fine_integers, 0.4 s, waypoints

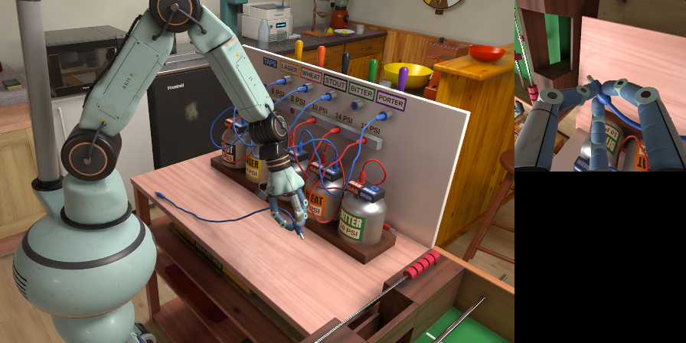R 358 -313 206, 5 -43 -90, 34 86 -39, 10, tips 0 -12 144, 13 4 145, -13 4 145. Base. Camera -305 -945 844, 57 67 -47, 78 -63 3
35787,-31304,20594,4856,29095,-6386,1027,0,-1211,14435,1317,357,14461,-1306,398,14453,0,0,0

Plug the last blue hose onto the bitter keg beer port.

44423,-31462,31003,8403,28127,-775,0,0,-505,14105,-479,-160,13458,485,-142,13450,21,-2,-1
